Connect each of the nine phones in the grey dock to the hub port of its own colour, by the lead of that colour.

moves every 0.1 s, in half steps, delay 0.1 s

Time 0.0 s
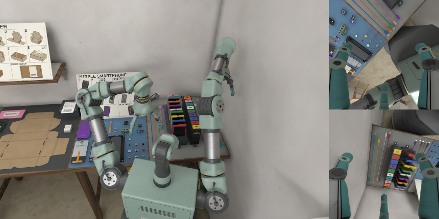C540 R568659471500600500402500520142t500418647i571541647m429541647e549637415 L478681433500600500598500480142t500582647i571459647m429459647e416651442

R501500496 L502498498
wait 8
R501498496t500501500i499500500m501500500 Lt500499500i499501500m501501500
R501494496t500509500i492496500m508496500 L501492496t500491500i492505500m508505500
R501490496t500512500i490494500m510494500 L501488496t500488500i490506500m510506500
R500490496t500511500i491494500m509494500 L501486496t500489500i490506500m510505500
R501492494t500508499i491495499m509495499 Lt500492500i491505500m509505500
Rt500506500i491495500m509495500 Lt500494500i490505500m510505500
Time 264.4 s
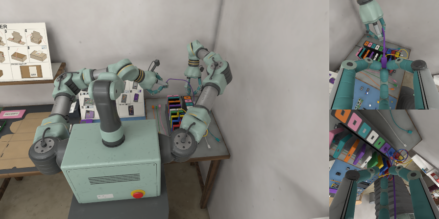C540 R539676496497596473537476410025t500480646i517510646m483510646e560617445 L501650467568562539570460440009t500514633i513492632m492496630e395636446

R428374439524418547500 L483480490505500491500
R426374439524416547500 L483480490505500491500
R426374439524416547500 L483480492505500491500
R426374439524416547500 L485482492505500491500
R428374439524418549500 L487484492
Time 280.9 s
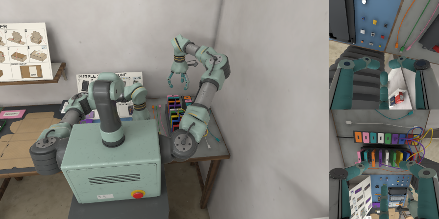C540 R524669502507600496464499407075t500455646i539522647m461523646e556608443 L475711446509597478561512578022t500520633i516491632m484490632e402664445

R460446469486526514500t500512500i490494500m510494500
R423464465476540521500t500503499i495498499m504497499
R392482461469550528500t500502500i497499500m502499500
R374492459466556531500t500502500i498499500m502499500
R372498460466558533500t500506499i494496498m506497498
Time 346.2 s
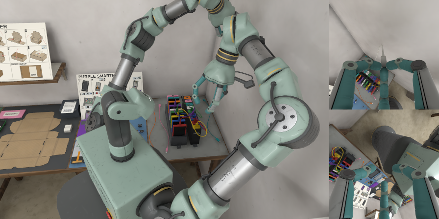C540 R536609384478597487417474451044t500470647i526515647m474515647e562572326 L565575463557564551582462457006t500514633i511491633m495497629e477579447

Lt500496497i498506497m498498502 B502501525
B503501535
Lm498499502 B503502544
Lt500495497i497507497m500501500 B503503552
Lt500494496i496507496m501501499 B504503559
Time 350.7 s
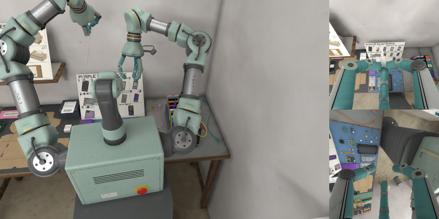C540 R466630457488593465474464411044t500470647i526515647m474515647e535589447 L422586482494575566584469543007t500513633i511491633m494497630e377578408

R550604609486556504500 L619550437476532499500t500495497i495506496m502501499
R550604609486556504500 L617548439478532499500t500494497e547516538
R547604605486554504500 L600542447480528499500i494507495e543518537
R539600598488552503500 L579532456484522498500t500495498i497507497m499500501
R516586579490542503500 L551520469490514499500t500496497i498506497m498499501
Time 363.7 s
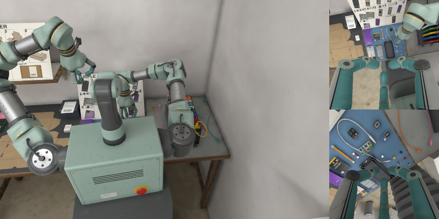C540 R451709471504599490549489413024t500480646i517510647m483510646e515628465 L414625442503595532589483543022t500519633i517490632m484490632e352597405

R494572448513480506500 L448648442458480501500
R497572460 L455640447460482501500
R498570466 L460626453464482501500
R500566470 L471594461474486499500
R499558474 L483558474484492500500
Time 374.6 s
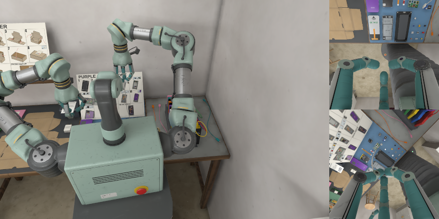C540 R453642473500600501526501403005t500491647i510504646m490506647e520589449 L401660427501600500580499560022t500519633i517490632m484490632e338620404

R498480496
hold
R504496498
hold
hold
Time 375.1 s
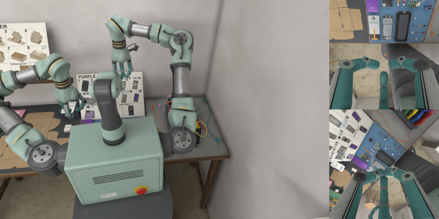C540 R452638473500600500526500403005t500491647i510504646m490506647e518587447 L401660427501600500580499560022t500519633i517490632m484490632e338620404

hold
hold
hold
hold
hold
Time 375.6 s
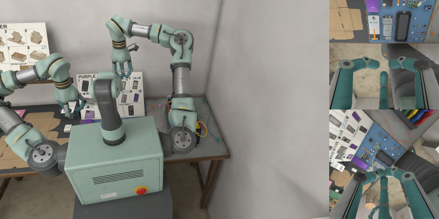C540 R452639473500600500526500403005t500491647i510504646m490506647e518587447 L401660427501600500580499560022t500519633i517490632m484490632e338620404

R504498498
hold
hold
hold
hold
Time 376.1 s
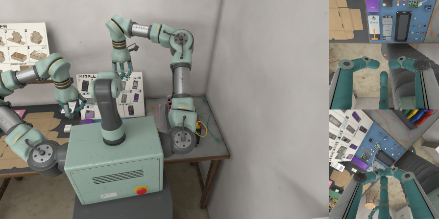C540 R452639473500600500526500403005t500491647i510504646m490506647e518587448 L401660427501600500580499560022t500519633i517490632m484490632e338620404

hold
hold
hold
hold
hold
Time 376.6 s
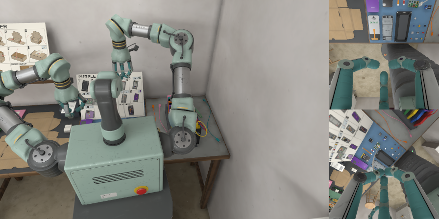C540 R452639473500600500526500403005t500491647i510504646m490506647e518587448 L401660427501600500580499560022t500519633i517490632m484490632e338620404

hold
hold
hold
hold
hold
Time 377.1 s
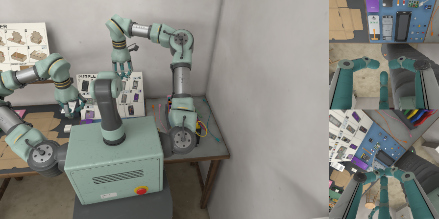C540 R452639473500600500526500403005t500491647i510504646m490506647e518587448 L401660427501600500580499560022t500519633i517490632m484490632e338620404

hold
hold
B500501495
B499502481
B498503463
B497505447
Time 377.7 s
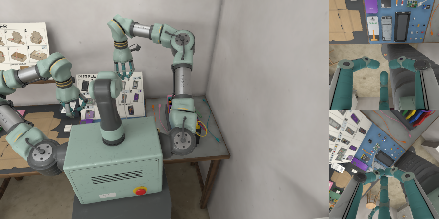C540 R456639473500600500523500403005t500491647i510504646m490506647e520587446 L403660429501600500582499557022t500519633i517490632m484490632e339620406

B497506436
B497507431
B497506434
B497505442
B498504456
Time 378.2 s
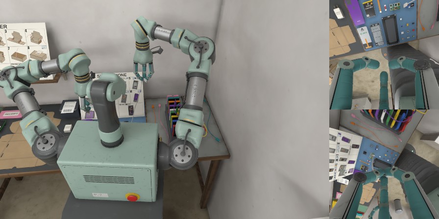C540 R480639470500600500500500400005t500491647i510504646m490506647e536587430 L419660439500600500593500538022t500519633i517490632m484490632e351620431

B499503473
hold
L500498498
hold
R501498496
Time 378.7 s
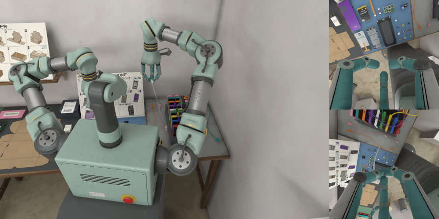C540 R486639468500600500494500400005t500491647i510504646m490506647e541587423 L424660442500600500595500531022t500519633i517490632m484490632e357620440

hold
hold
hold
R503498496500504500500
R503498492500510500500
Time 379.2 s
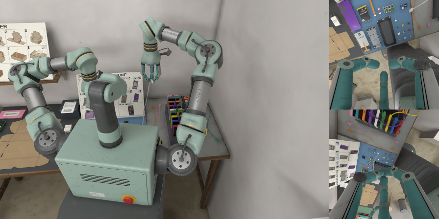C540 R486639468500600500494500400005t500491647i510504646m490506647e541587423 L424660441501600500595499531022t500519633i517490632m484490632e357620440

R504500485500522500500
R505500477500532500500
R505502473500540500500
R506502471500544500500
R504502469500544500500
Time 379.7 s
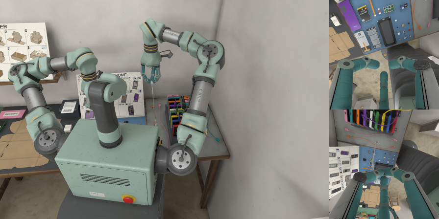C540 R487639465500600500477500403005t500491647i510504646m490506647e543587423 L424660442501600500595499531022t500519633i517490632m484490632e357620440

R504502469500546500500
R504502469500546500500
R506502471500546500500
R506502471500546500500
R506502469500546500500
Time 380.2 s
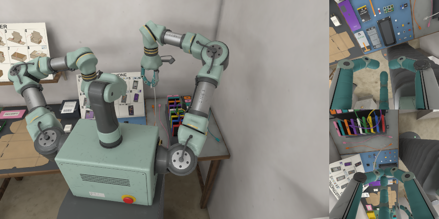C540 R488640460500600500449501414005t500491647i510504646m490506647e546587421 L424660442501600500595499531022t500519633i517490632m484490632e357620440

R506500469500548500500
R506500469500548500500
R506502469500546500500
R504502469500546500500
R504502469500546502500
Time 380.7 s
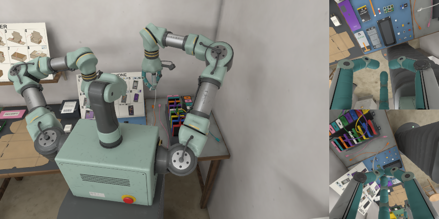C540 R489641455501600500425501434005t500491647i510504646m490506647e549586419 L424660442501600500595499531022t500519633i517490632m484490632e357620440

R504502469500548502500
R506502469500546500500
R506502471500546500500
R505502473500542500500
R505502477500536500500
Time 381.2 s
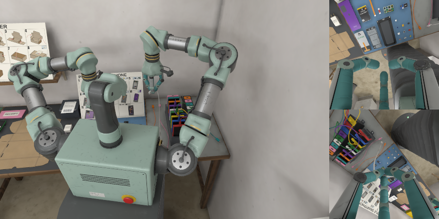C540 R489641450500600500408500461005t500491647i510504646m490506647e552586418 L424660442501600500595499531022t500519633i517490632m484490632e357620440

R504500481500526500500
hold
hold
hold
R501498496500502500500
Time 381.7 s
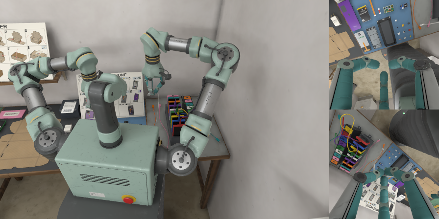C540 R490642447500600500403500474005t500491647i510504646m490506647e553586417 L424660442501600500595499531022t500519633i517490632m484490632e357620440

hold
hold
hold
hold
R500498498
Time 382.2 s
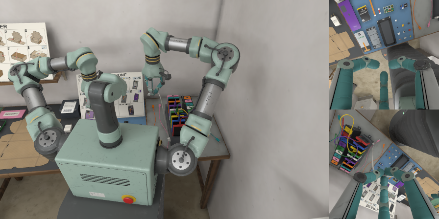C540 R490642447500600500403500475005t500491647i510504646m490506647e553586417 L424660442501600500595499531022t500519633i517490632m484490632e357620440

hold
hold
hold
hold
hold
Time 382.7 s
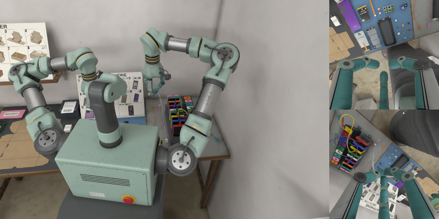C540 R490642447500600500403501475005t500491647i510504646m490506647e553586417 L424660442501600500595499531022t500519633i517490632m484490632e357620440

hold
hold
hold
hold
hold
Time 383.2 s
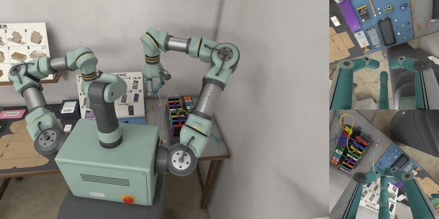C540 R490642447500600500403501475005t500491647i510504646m490506647e553586417 L424660442501600500595499531022t500519633i517490632m484490632e357620440

hold
hold
hold
hold
hold
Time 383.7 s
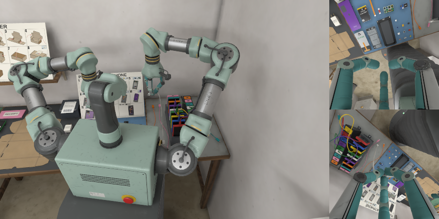C540 R490642447500600500403501475005t500491647i510504646m490506647e553586417 L424660442501600500595499531022t500519633i517490632m484490632e357620440

hold
hold
hold
hold
hold
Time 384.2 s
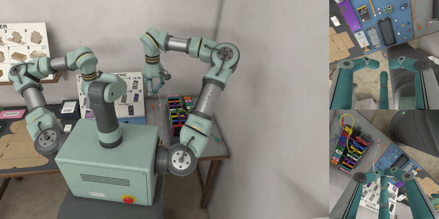C540 R490642447500600500403501475005t500491647i510504646m490506647e553586417 L424660442501600500595499531022t500519633i517490632m484490632e357620440

hold
hold
hold
hold
hold
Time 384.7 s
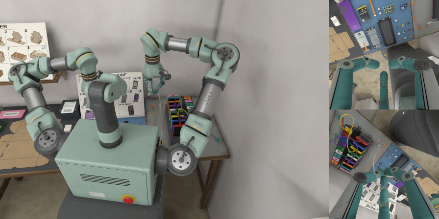C540 R490642447500600500403501475005t500491647i510504646m490506647e553586417 L424660442501600500595499531022t500519633i517490632m484490632e357620440

hold
hold
hold
hold
hold
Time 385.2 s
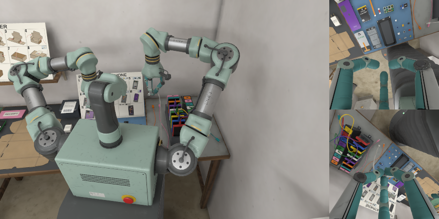C540 R490642447500600500403501475005t500491647i510504646m490506647e553586417 L424660442501600500595499531022t500519633i517490632m484490632e357620440

hold
hold
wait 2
R502500498
R502504498
R502512500
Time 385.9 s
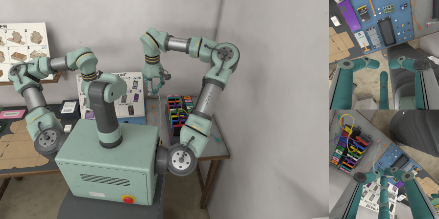C540 R490642447500600500403501475005t500491647i510504646m490506647e553586417 L424660442501600500595499531022t500519633i517490632m484490632e357620440

R502520500
R500526504
R499528508
R498528518
R498528531
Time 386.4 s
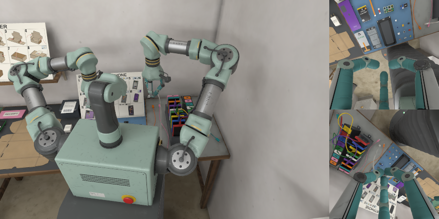C540 R490646448500600500403500475005t500491647i510504646m490506647e553589419 L424660442501600500595499531022t500519633i517490632m484490632e357620440

R497526541
R496526549
R495526553
R495528555
R493532557
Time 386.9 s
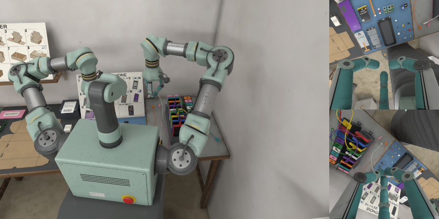C540 R489651456500600500403500475005t500491647i510504646m490506647e551592423 L424660442501600500595499531022t500519633i517490632m484490632e357620440

R493536559
R492540562
R492544564
R492546564
R492550564
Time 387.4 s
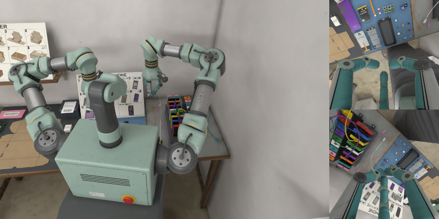C540 R487659468500600500403500475005t500491647i510504646m490506647e546597429 L424660442501600500595500531022t500519633i517490632m484490632e357620440

R494552561
R493554557
R493556553
R492560551
R492562549
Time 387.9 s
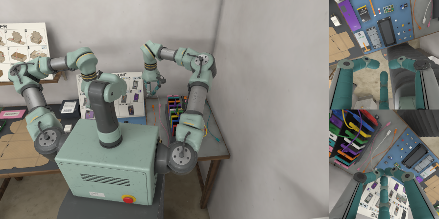C540 R485669480501600500403500475005t500491647i510504646m490506647e539605435 L424660442501600500595499531022t500519633i517490632m484490632e357620440

R492564547
R494564547
R494564545
R495564541
R495562537
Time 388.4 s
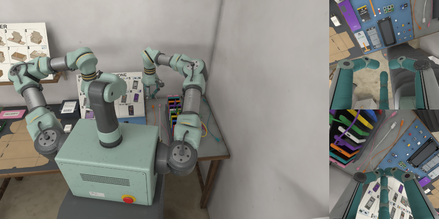C540 R483682490501600500403500475005t500491647i510504646m490506647e533614441 L424660442501600500595499531022t500519633i517490632m484490632e357620440

R496562531
R495562527
R497562527
R497562525
R497556523
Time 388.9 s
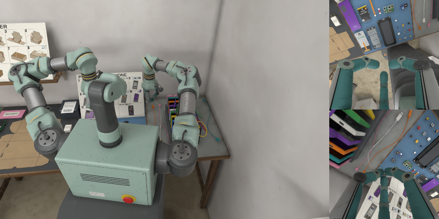C540 R482694497501600500403501475005t500491647i510504646m490506647e528624444 L424660442501600500595499531022t500519633i517490632m484490632e357620440

R498546518
R499530510
R500518504
hold
hold
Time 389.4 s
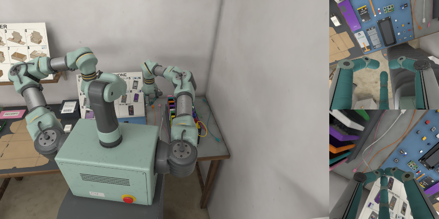C540 R481703501501600500403500475005t500491647i510504646m490506647e524631446 L424660442501600500595499531022t500519633i517490632m484490632e357620440

hold
hold
R501498496500498500500 L514510498498496500500
R501496496500496500500 L530526500496492500500
R501496496500492500500 L561554502492486501500
R504496498500488502500 L587580505490480499500
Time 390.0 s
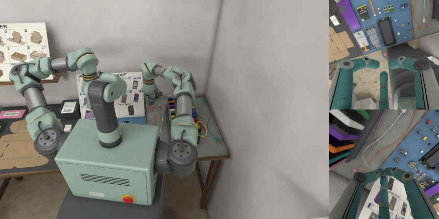C540 R481704501501600500403501474005t500491647i510504646m490506647e524631446 L425661442501600499594500533022t500519633i517490632m484490632e358621441

R504498498500486502500 L609602504486474500500
R504498498500484502500 L620614505486470500500
R501498496500484500500 L626620504484468500500
R501496496500482500500 L626622504486468500500
R501496496500482500500 L626622504486468498500
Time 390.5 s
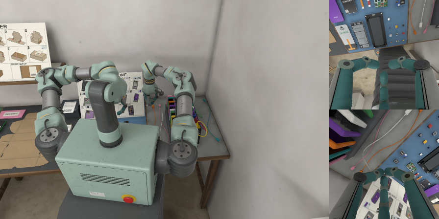C540 R481704502500600500406500466005t500491647i510504646m490506647e524631446 L444680443501600491588504548022t500519633i517490632m484490632e376635453

R501496496500482500500 L626622504486470498500
R501498496500482500500 L626620506486470498500
R501498496500484500500 L626620506486470500500e607612503
R501498496500484500500 L626620508488474500500e610606494
R501498496500486500500 L628620510490480499500
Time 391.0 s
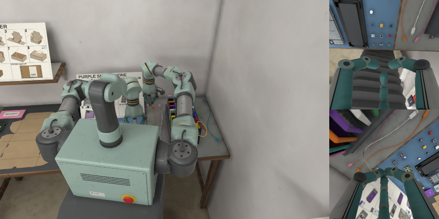C540 R481704501500600500411500454005t500491647i510504646m490506647e524631446 L468704445504598481576509564022t500519633i517490632m484490632e397655458

L627616512
L621610515
R500496496 L602600513
L580588512
L554566509
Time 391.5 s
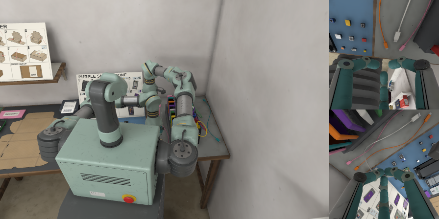C540 R482704501500600500414500449005t500491647i510504646m490506647e524631446 L492726448506597476570513570022t500519633i517490632m484490632e419670455

L531544506
hold
hold
hold
L500498498
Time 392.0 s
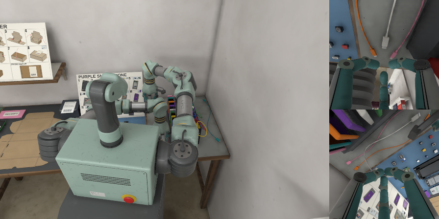C540 R482704501500600500414500449005t500491647i510504646m490506647e524631446 L499736449506597476570513570022t500519633i517490632m484490632e426675452

hold
hold
hold
hold
R498496496 L496498499
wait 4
L499514504
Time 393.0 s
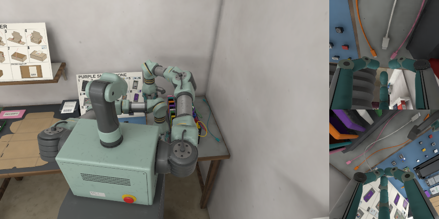C540 R481703501500600500414500449005t500491647i510504646m490506647e523631446 L499736449506597477571512570022t500519633i517490632m484490632e426675452

L497532510
L496552519
L497560521
L496554517
L497544508
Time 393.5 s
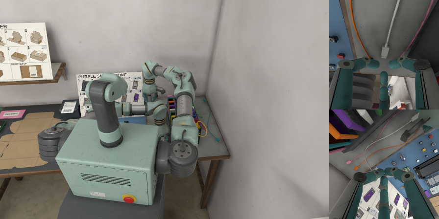C540 R481703501500600500414500449005t500491647i510504646m490506647e523631446 L499743452506597476571512570022t500519633i517490632m484490632e427678451

L498532502
L498524498
L498516498
R500498496
hold
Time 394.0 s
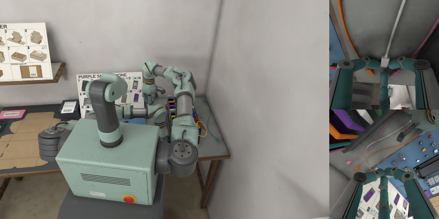C540 R481703501500600500414500449005t500491647i510504646m490506647e523631446 L499749453506597477571512570021t500519632i516490632m484490632e427681449

Li500501501
hold
Lt500501501
hold
L500500496
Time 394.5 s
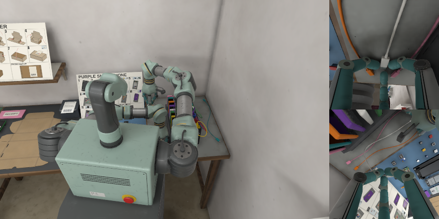C540 R481704501500600500414500449005t500491647i510504646m490506647e523631446 L499749453506597477571512570021t500518632i516490632m484490632e427681449

L500498496t500501502i501501502
Lt500496501i497503501m504503500
hold
L500498496t500495500i496503500
Lt500501500i501500500m504502500
Lt500499498i497503497m502501498
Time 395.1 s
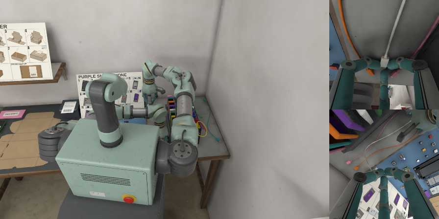C540 R481704501500600500414500449005t500491647i510504646m490506647e523631446 L499749453506597477571512570015t500516633i514491633m488493632e428681449

Lt500497497i495504496m503502497
hold
L498498498
hold
hold
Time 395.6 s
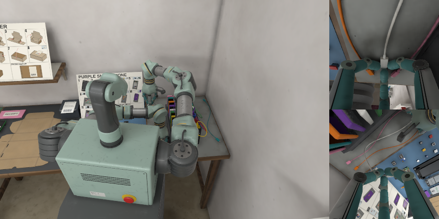C540 R481704501500600500414500449005t500491647i510504646m490506647e523631446 L499749453506597477571512570012t500516632i513490632m491495630e428681449

hold
Lt500497499i498504498
Lt500499500i499501500
Lt500501500i501500500m499500500
Lt500503500i502499500m498499500
Lt500504500i503498500m496498500
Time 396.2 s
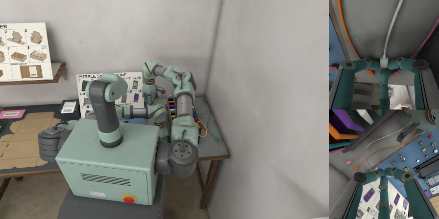C540 R481704501500600500414500449005t500491647i510504646m490506647e523631446 L499749453506597477571512570013t500516632i513490633m491495630e427681449

Lt500505500i504498500m496497500
Lt500505500i505499500m493496501
Lt500505500m494496502
Lt500504501i504500500m495497502
Li504500501m497498502
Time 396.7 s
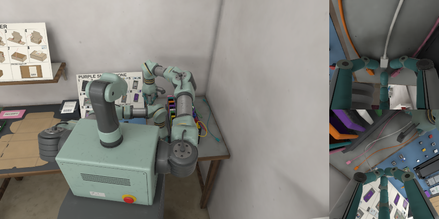C540 R481704501500600500414500449005t500491647i510504646m490506647e523631446 L499749453506597477570512570026t500523632i518489632m483491631e427681449

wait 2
Lt500501502
hold
Lt500499500i499500500m501501500
Lt500496499i495502498m504502498
hold
Li496502498m504502498
L500496496t500501501i502499501m497498501
